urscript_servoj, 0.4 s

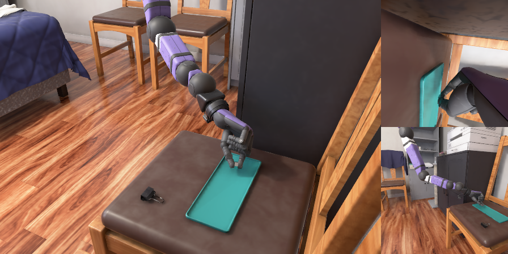R joints 42 17 66 -8 -21 -69, 500 -427 509, 19 -80 -57, 97 24 -1, 0, tips 16 43 122, 16 61 122, 6 35 78, -8 29 69, -17 31 61. Torso joints 260. Base. Camera 668 -1035 1002, -37 77 -53, 90 43 0
servoj([0.7268, 0.2903, 1.1585, -0.1318, -0.3626, -1.2044])
rq_move(255)
set_thumb([0.016, 0.043, 0.122])
set_index([0.016, 0.061, 0.122])
set_middle([0.006, 0.035, 0.078])
set_ring([-0.008, 0.029, 0.069])
set_little([-0.017, 0.031, 0.061])
set_torso([0.260])
set_base([0.000, 0.000, 0.0000])

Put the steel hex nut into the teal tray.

servoj([0.7209, 0.3173, 1.0730, -0.1268, -0.3042, -1.2090])
set_thumb([0.015, 0.048, 0.120])
set_index([0.016, 0.057, 0.121])
set_middle([0.007, 0.034, 0.075])
set_ring([-0.008, 0.029, 0.067])
set_little([-0.016, 0.031, 0.062])
